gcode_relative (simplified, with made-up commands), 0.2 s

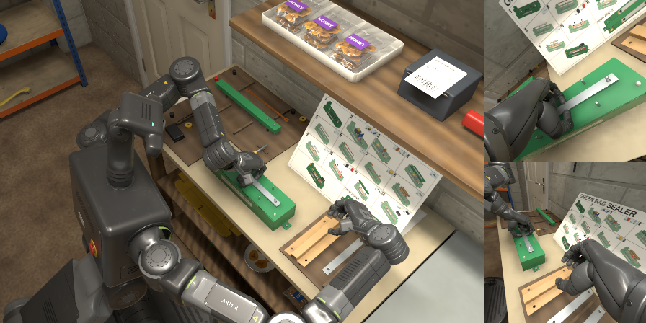R 522 -303 950, -28 44 -86, 64 75 17, 35, tips 15 22 124, 21 72 125, 4 72 125, -12 73 122, -28 74 109. L 444 -23 859, 2 -2 -100, -99 -17 -1, 6, tips 18 -32 107, 18 -60 109, 6 -45 63, -10 -43 56, -22 -42 51. Base. Camera -15 -746 2000, 32 55 -77, 86 -51 0

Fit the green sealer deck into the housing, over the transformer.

T1 G91 G1 X0.0 Y0.0 Z0.0 A0.0 B0.0 C0.0 S35.0
T2 G91 G1 X-0.6 Y0.0 Z-4.8 A0.0 B0.0 C0.0 S0.0
